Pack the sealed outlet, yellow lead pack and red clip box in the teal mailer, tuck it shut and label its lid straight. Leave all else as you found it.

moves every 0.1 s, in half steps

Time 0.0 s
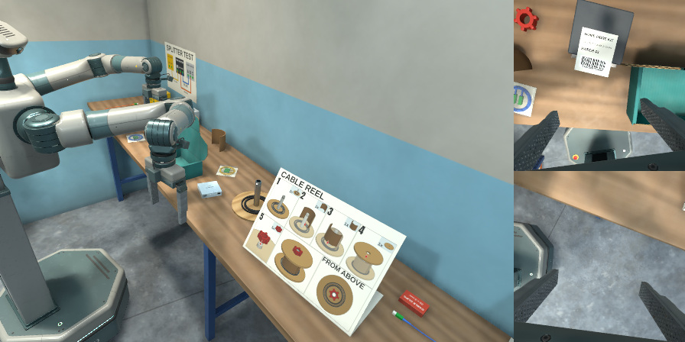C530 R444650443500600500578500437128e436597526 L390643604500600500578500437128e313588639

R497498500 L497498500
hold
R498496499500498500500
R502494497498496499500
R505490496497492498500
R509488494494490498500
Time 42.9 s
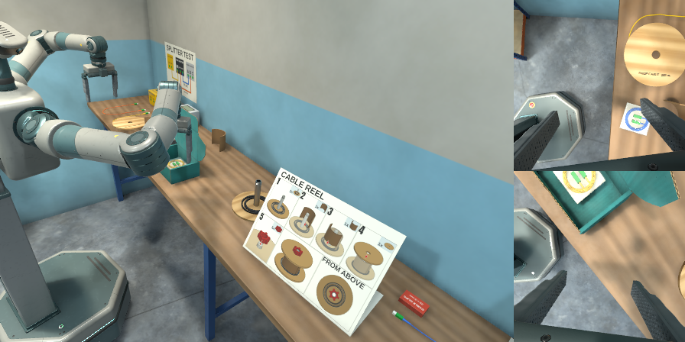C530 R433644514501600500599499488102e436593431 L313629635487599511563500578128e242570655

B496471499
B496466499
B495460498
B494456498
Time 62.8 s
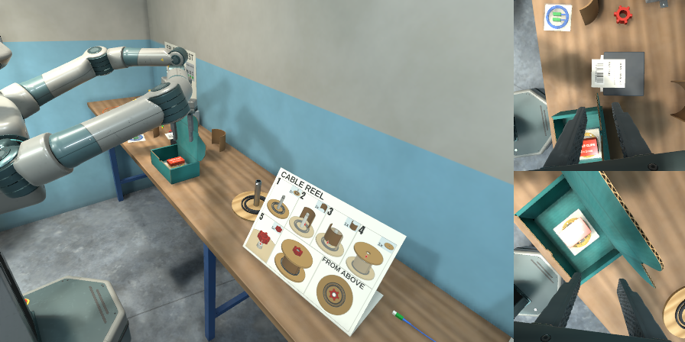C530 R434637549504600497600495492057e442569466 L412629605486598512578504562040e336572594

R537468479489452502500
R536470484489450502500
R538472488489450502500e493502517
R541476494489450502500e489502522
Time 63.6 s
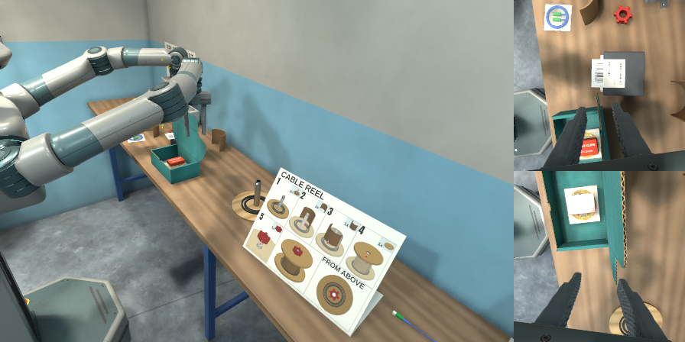C530 R448630548505599487589501545057e440570471 L412629605486598512578504562040e336573594

R549490524490450500500
R537494521493462500500
R524496512496476499500
hold
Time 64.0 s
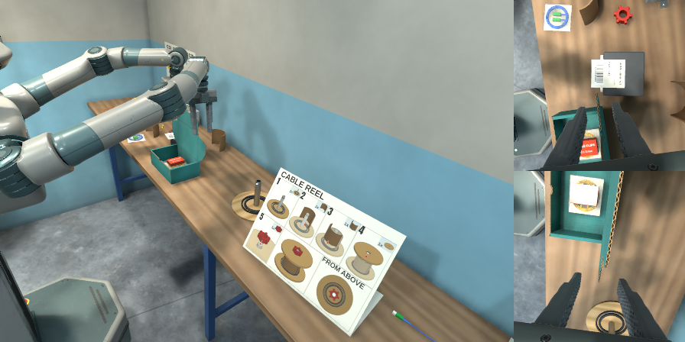C530 R454629551507598484578504562057e437572477 L412629605486598512578504562040e336572594

hold
hold
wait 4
R496498499 L496498499
hold
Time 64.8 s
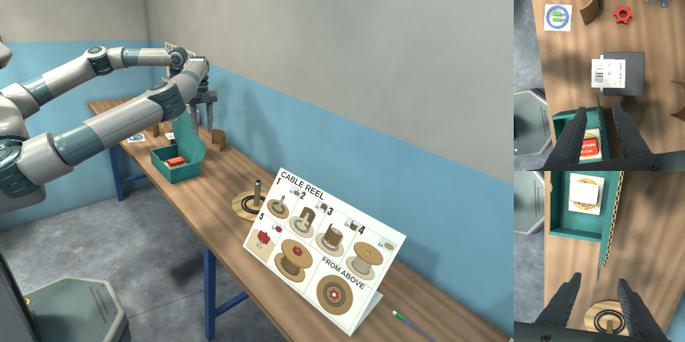C530 R454629551508598484578504563057e437572478 L412629605486598512578504562040e336572594

hold
hold
hold
R499526494500500500473 L497526493498500499490
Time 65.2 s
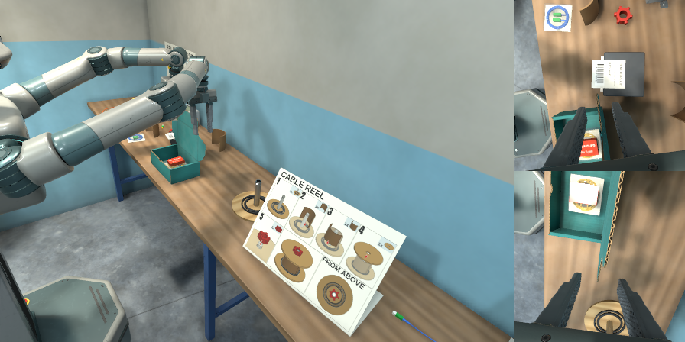C530 R454629551508598484578504563057e437572478 L412629605486598512578504563040e336572594

R499554492e513526499 L496554492
R497576490e518536495 L496576492
R497578493 L496578495
R496556495 L496556495
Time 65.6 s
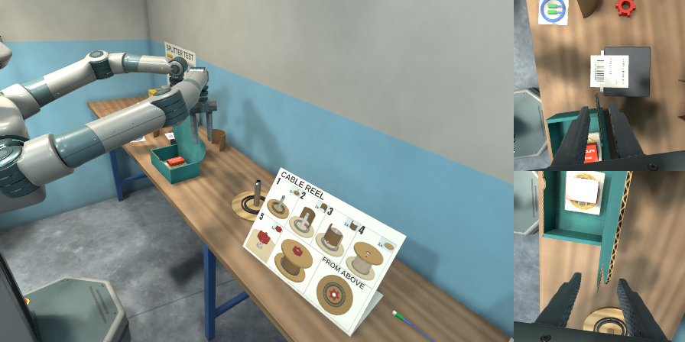C530 R454641551508598484578504563057e439576476 L411641604486598511578504562030e335577597

hold
L497508498500500500500
L497500498
hold
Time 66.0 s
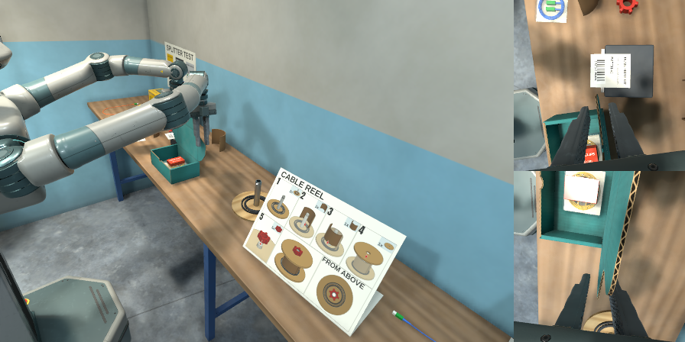C530 R454643550508598484578504563030e440578476 L411643604486598511578504562030e335579598

hold
hold
hold
hold
R498498499500500500470 L498498496500500500470
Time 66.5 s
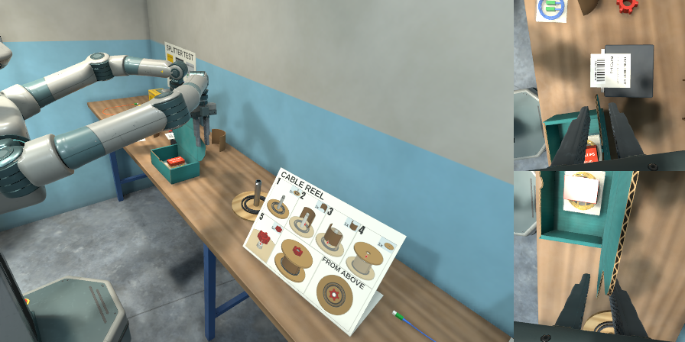C530 R454643550508598484578504563030e440578476 L411643604486598511578504562030e335579598

hold
hold
L498498499
hold
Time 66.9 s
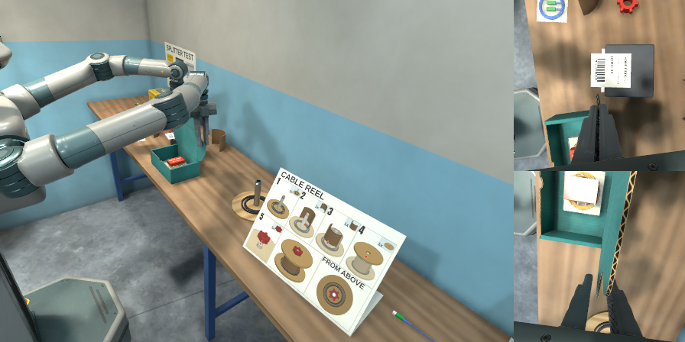C530 R454643550508598484578504563007e440578476 L411643604486598511578505562002e335579598

hold
R495498497500508500500 L497498498501492498500
R492498494500522500500 L493498493503478500500
R487498491500534497500 L488498489503464500500
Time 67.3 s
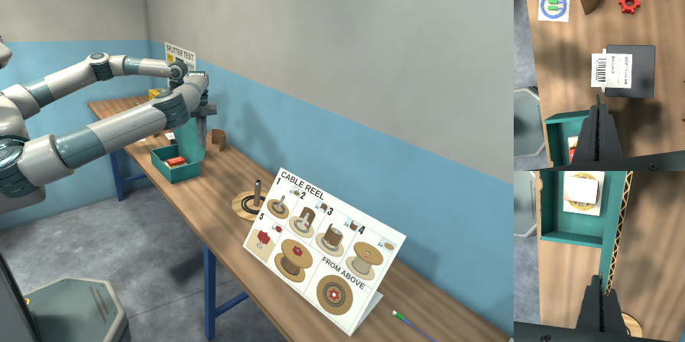C530 R454643550507598483580504560002e440578476 L411643603486598510576504565002e335579598

R485498490500542497500 L488498486503456500500
R482498490500546497500 L486498485503454500500
R482498490500548497500e495496507 L487498484503454500500
R481498492500548497500 L487498484503454500500
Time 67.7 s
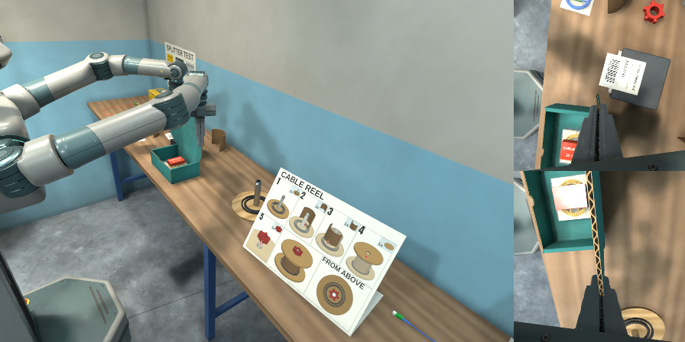C530 R451643549505598482592503539002e440578476 L409643602484598508558503582002e334579598

R481498492500548497500 L490498483502452501500
R482498495498548499500 L490498483500452500500
R482498495500548500500 L491498481500452500500
R481498496501548498500 L491498481501452498500e505494496
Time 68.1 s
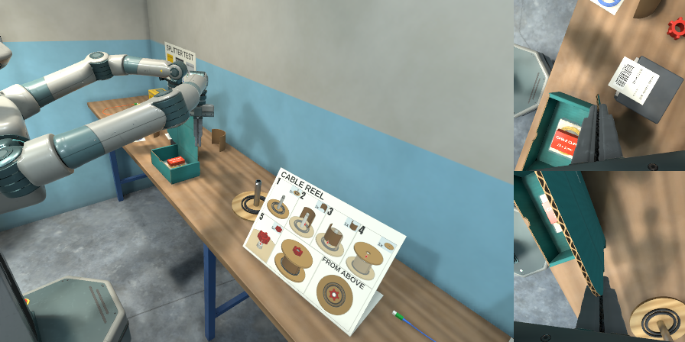C530 R449643548501598481599502514002e440577476 L408643599482598504535502594002e334579598

R481498496501548498500 L492498480501452498500
R481498499501548498500 L494498481501454498500
R481498499500548500500 L495498479500454500500
R482498502500548500500e495498507 L497498480500452500500
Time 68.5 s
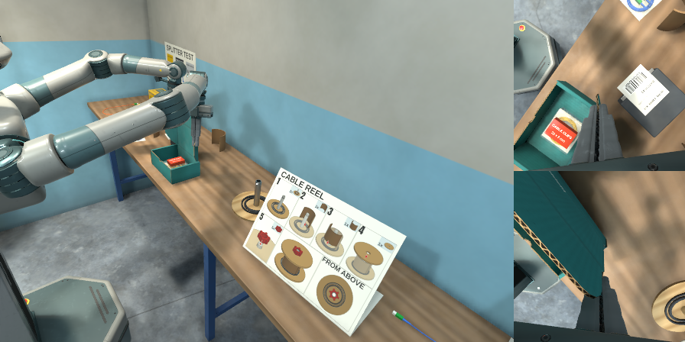C530 R446643548497598482599501488002e441577475 L407643597482598501510501600002e334577598

R482498502501548498500 L497498480501452498500
R482498502501546498500 L499498480501452498500
R482498502501546498500 L499498480501454498500
R482498505501546498500 L501498481500454500500
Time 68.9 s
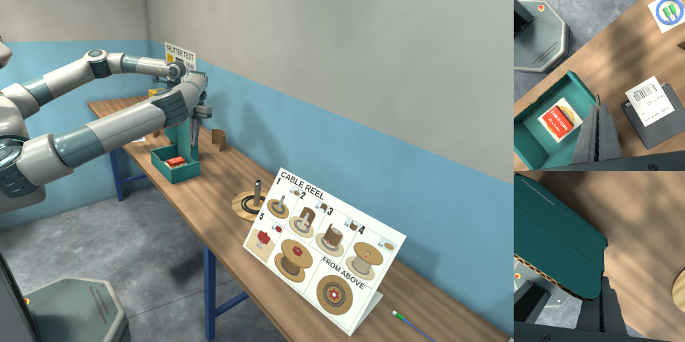C530 R444643548493598483593500463002e441576474 L407643594483598497484500599002e333577598

R482498505501548498500 L501498481501452498500
R481500506501548498500 L501500481501452498500
R481500506505548496500 L502500480502452497500
R479500505505546496500e501492491 L501500478502454494500
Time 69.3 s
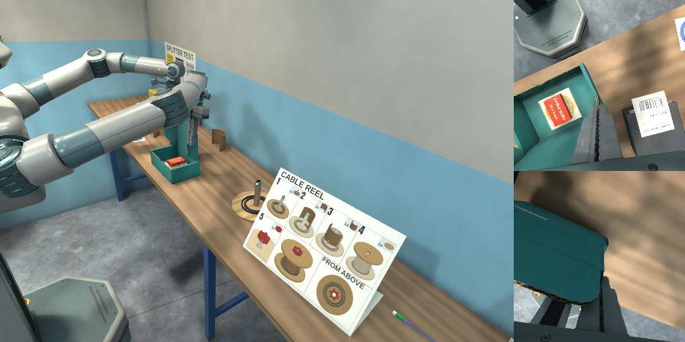C530 R441643549490599486580499440002e441575473 L407643591485599494459500591002e332576599

R479502505506546495500 L501502478503454492500
R481502506506546495500 L501502478503454492500
R481502506509548494500 L502502480503452492500
R482506502512540489500 L498506479508460486500
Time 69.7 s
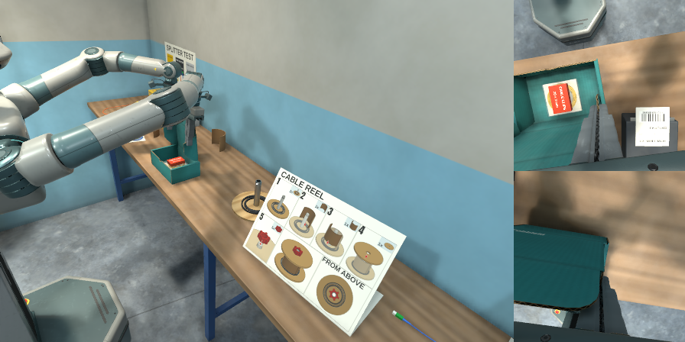C530 R438644551491599492562500421002e442573470 L408644588491599493437500577002e329575600

R477510494519526479500 L489510478514474476500
R474516484525512471500 L479516478522488469500
R471522479529504466500e510464441 L474522477525496464500e432476528
R472524478528500463500 L473524476526500462500
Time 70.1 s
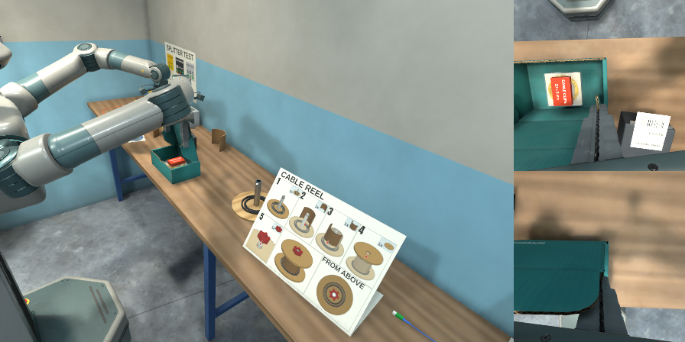C530 R435646549504600506553503415002e444568462 L406646585506600503429502570002e319571604

R472526478528500463500 L472528478528500463500
R473528479528500463500 L473530479528500463500
R475530480528500463500 L475532480528500463500
R478532482528500463500 L477534481528500463500
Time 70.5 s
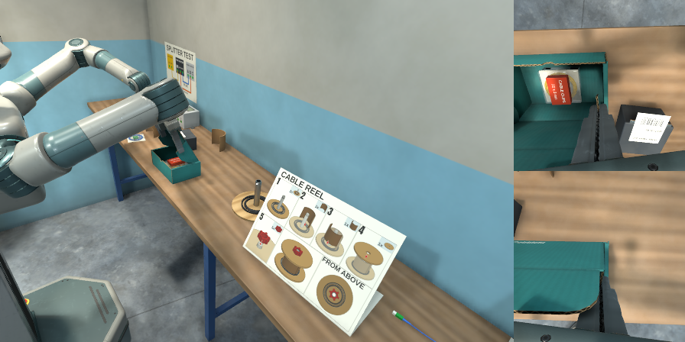C530 R431651546525594522554505416002e444563455 L402651582527594520429505571002e310568607

R480534483528500463500 L478534482527500465500
R482536485528500463500e495504521 L480536483528500463500e498522510
R483538486528500463500e496516534 L483538486528500463500e509534511
R486538488530500465500e497530547 L486540488526500462500e519548511
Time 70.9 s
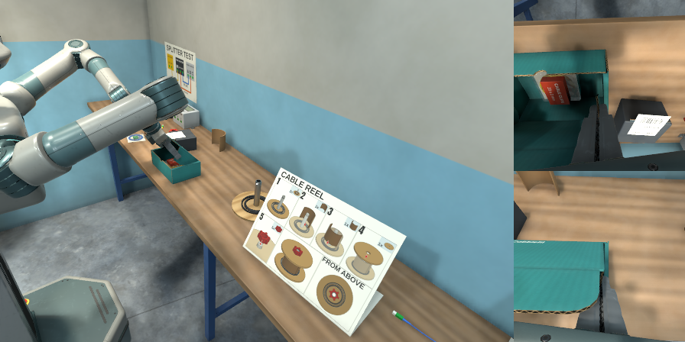C530 R428657544543583536556508417002e443563457 L399657580545583534431507572002e309571608

R487538491531502463500 L488540489526500462500e528564512
R492526494518498474500 L491528491519502477500e524546507
R498502496499496492500 L494506498507506500500e508502496
R505480496477490508500 L498484503497510525500
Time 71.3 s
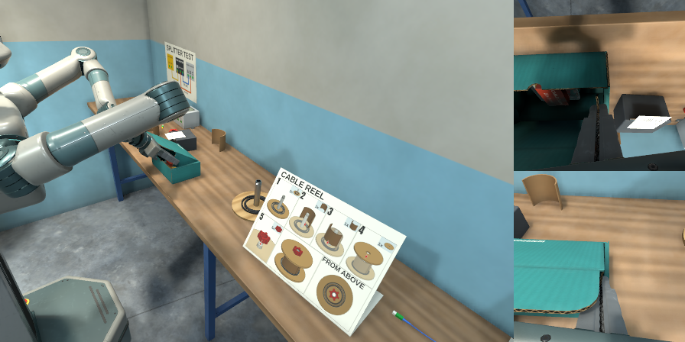C530 R427661543554570546558508419002e442567464 L398661579557570543433509574002e312577610

R510466497465488519500 L500470507490514539500
R510466500469490520500 L503470507488512535500
R506476502481494513500 L502478504491508523500
hold
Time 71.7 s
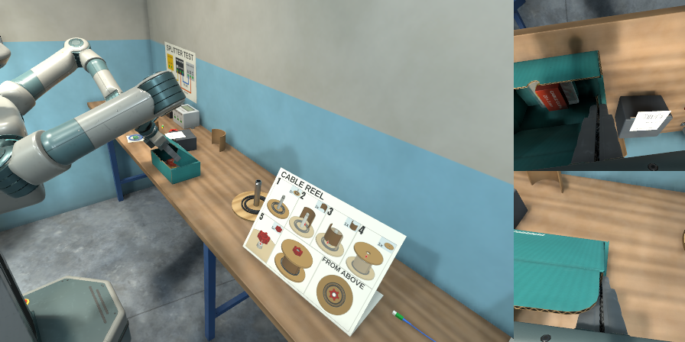C530 R428657543544583535562500422002e441560458 L398657580545582536437500578002e309568607

hold
hold
hold
hold
R498496499501500498540 L500498497500500500540
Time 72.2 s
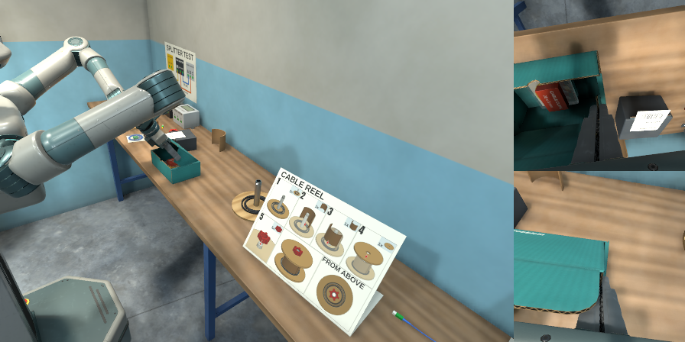C530 R429657543543583534563500422002e441559458 L398657581544583535437500578002e309567607

R498496499501500498540 L500498497500500500540
R498496499501500498540 L498498499500500500540
R500498500501500498540 L498498499500500500520
R500498500501500498540
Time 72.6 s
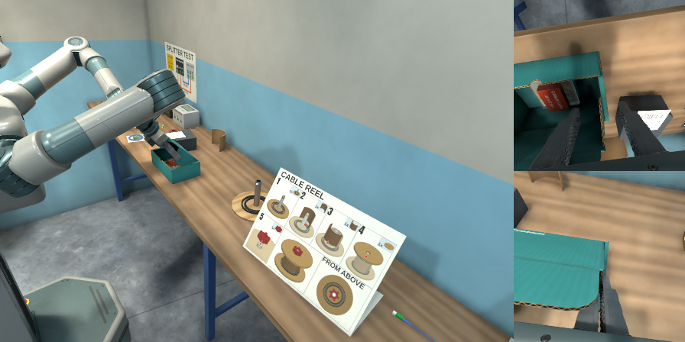C530 R429656543543583535563500422019e441559458 L398657581544583535437500578060e309567607

R498498499501500498540
R500500497500500500540
R500500497500500500540
R500498497500500500516
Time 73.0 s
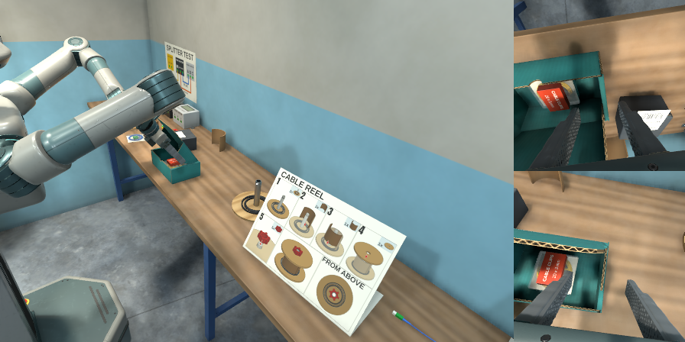C530 R429657543544583535563500422083e441559458 L398657581544583535437500578060e309567607

R498498499
hold
hold
R485480487e491482496 L484480491e490486498
R463448469e481456482 L461450480e467462494
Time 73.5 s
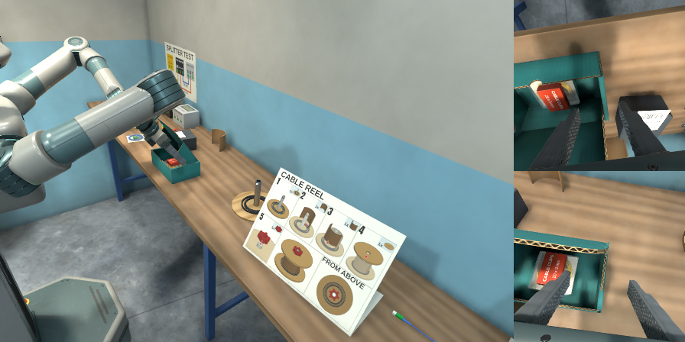C530 R428656543544583535563500422091e441559458 L398656580544583535437500578060e309567607

R438418452e470432469 L434434493e433456502
R424398442498498499500e463422459 L416440529e394474519
R424398444495490497500e458422458 L420462569497500500500e372502532
R432404455489478492500 L442480593490502503500e372524537
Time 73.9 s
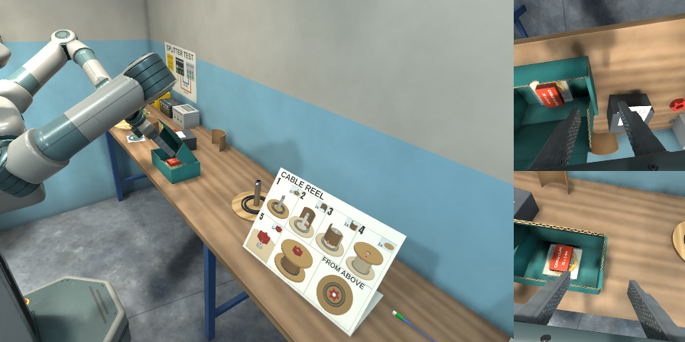C530 R418642535544583535564499423091e435547452 L387647583544583535437500578060e295562608

R450418477481468489500 L487490596481502506500e408530531
R471432507478462487500 L541494585470504508500e465532519
R490446532476460486500 L585496570461506510500e516530511
R502456553476458486500 L611496561456508511500
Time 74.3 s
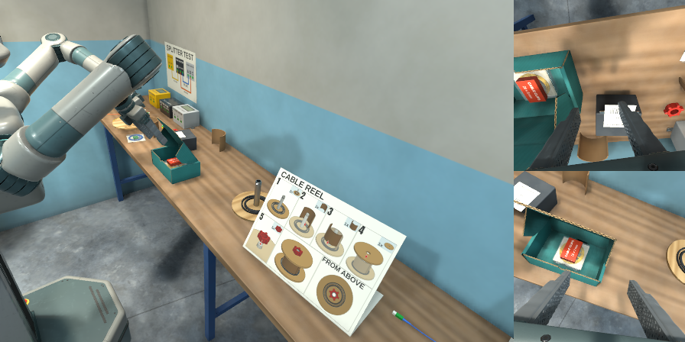C530 R412631534543583535577487437091e429538449 L389647597541589522439509579060e285566612

R510458563477458484500 L619496554454508509500
R509458567479458485500 L618498544454508509500
R509458567479458485500 L616506523454508509500
R511458568479458485500 L611516495454508509500
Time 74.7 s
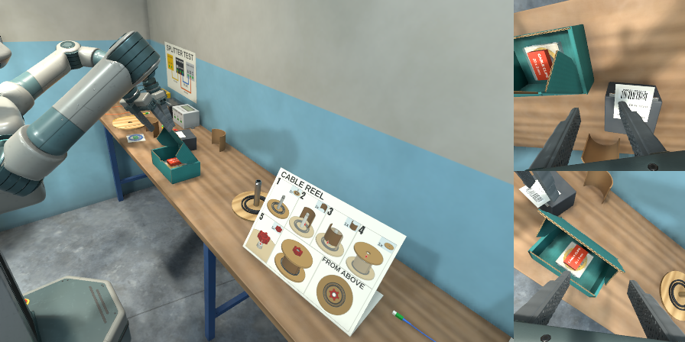C530 R413624545542584534587473459091e427537454 L407647606535594497441525577060e299574613

R511458568479458485500 L605530461453506511500
R512458570480458483500 L600542434453506511500
R513464568480458483500 L591552415453506511500
R516474568482462485500 L581558413454508509500
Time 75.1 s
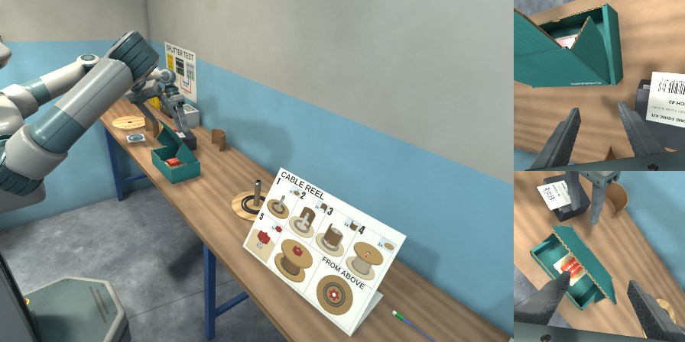C530 R415618556541585533591462483091e424538460 L424653599528591471441540570060e320586609

R515484555485470487500e490514542 L562574422463506508500
R510492534491480491500e493510527 L541596438
L516600453
L492584463
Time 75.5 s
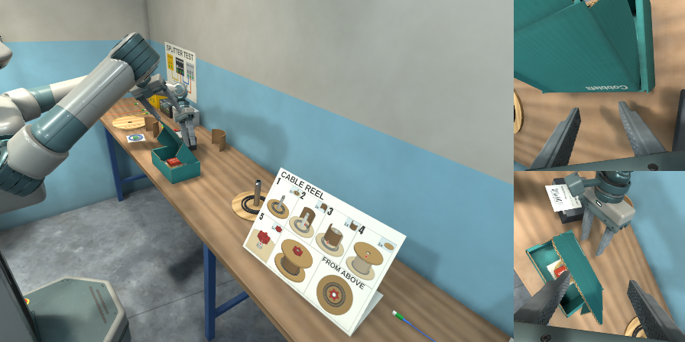C530 R417617563541585533590457499091e423540465 L432667588524586456442549564060e332599604

L482554473498500499500
L484528484
L491510491
hold
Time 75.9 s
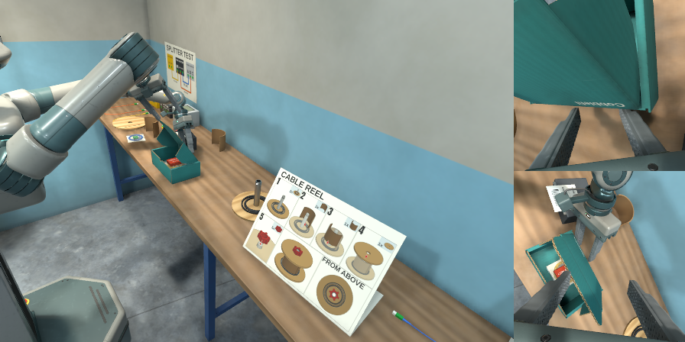C530 R417616563542585533590456499091e423539465 L430674585524586455442550564060e330603606

hold
hold
hold
hold
R509506501497502505500
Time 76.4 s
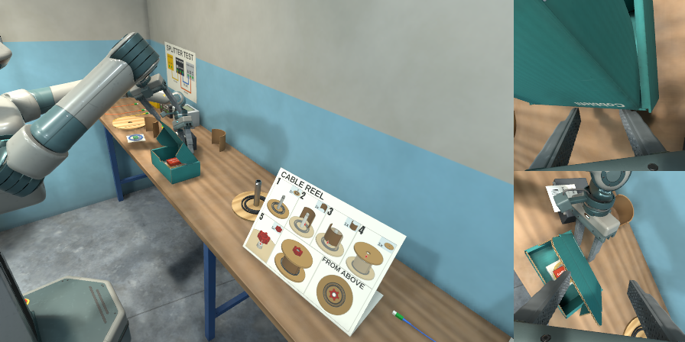C530 R417616563542585533590456499091e423539465 L430674585524586455442550564060e330603606

R518512505494502508500
R518518505494502508500
R509518501
R492520490502502497500
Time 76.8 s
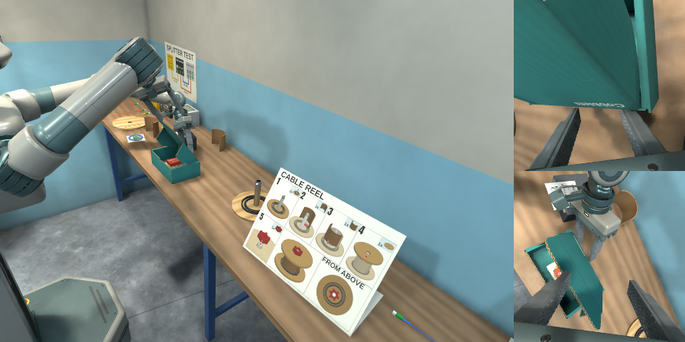C530 R420619564538587531592460499090e424542466 L430674585524586455442550564060e330603606

R478530479507500490500
R463554469513500482500
R453578462518500474500
R452596461523502467500
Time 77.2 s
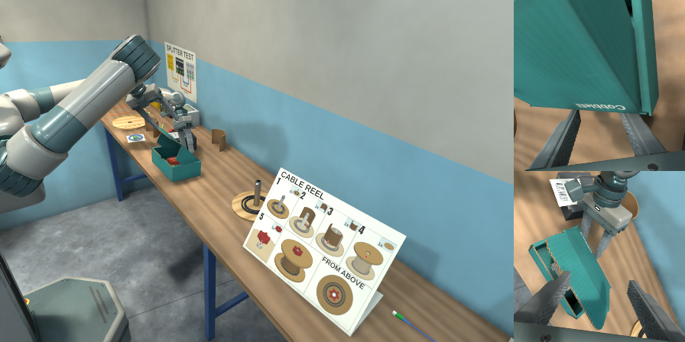C530 R413626559545581537588452496091e423541466 L431674585525586456442550564060e330603606

R456604465525502464500e461510573 L495500494
R470600477524502466500e465526585
R483588486520500472500e473538584
R497580498510500485500e493548566
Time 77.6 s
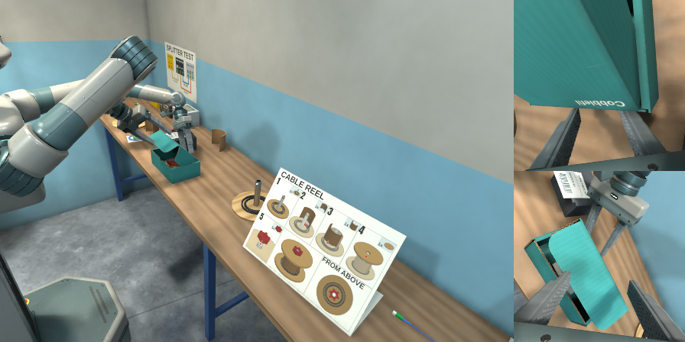C530 R409642556558568545579440489090e418543477 L430674585525586455442550564060e330603606

R510578507500500500500e513552544
R521570515489500516500
R529560518479500527500
R531548519473500535500
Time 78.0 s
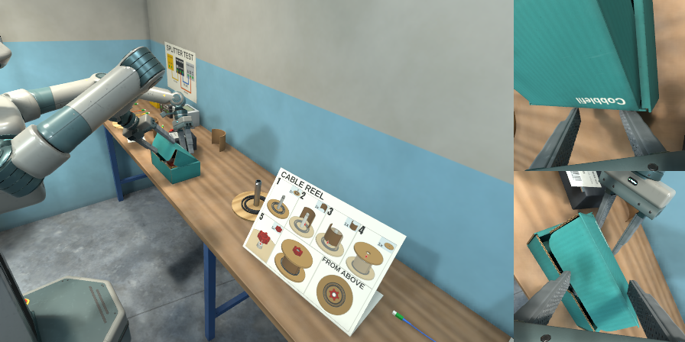C530 R412653558552575541584446493091e421550481 L430674585525586455442550564060e330603606

R529538518471500538500
R521528512470500540500
R511520508472500539500
R503518502476500534500e527536497
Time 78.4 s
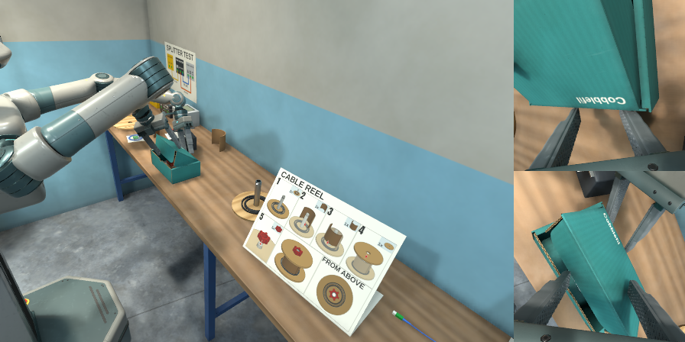C530 R415657560535590527593464501091e428556477 L430674585525586455442550564060e330603606

R496520499480500528500
R493520495483500525500
R490520493483502525500
R490520490479502529500
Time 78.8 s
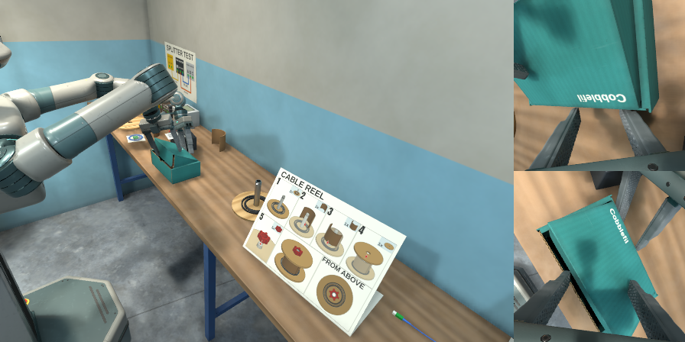C530 R414660560523596517597476504092e431560478 L430674585525586455442550564060e330603606

R488522489477502533500
R489526492478500536500
R490532493480500532500
R493534495485502528500
